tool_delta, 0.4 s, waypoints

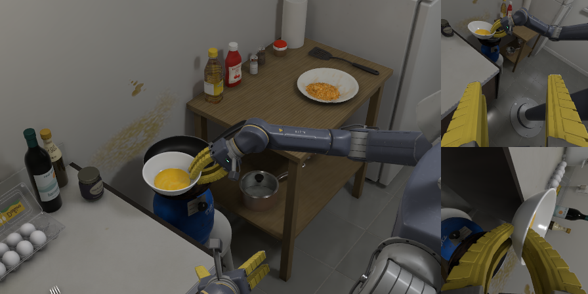R -102 1216 1284, -80 59 -12, -58 -81 -8, 2. L 11 1012 777, 14 54 83, 95 -30 3, 110. Camera 1298, -1 65 76, 100 1 0

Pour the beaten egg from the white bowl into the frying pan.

R411469475499486510498 L500500500
